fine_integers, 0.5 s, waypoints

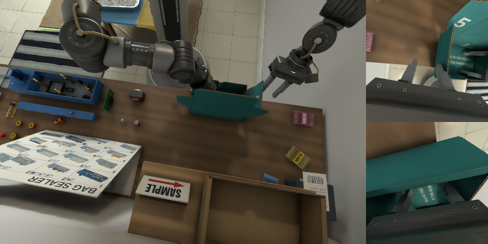R 535 57 798, 17 38 -91, -91 40 0, 70. L 593 253 882, 28 -37 -88, -46 -86 21, 45. Base. Camera 781 -103 1456, -26 3 -97, 23 97 -3
53516,5680,79772,-15072,23121,3280,6977,59250,25261,88183,27123,-6135,5298,4503,0,0,0

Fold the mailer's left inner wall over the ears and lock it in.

53334,5679,78961,-15280,23111,3229,6997,58487,19012,88168,26421,-6049,3819,5002,-7,0,2
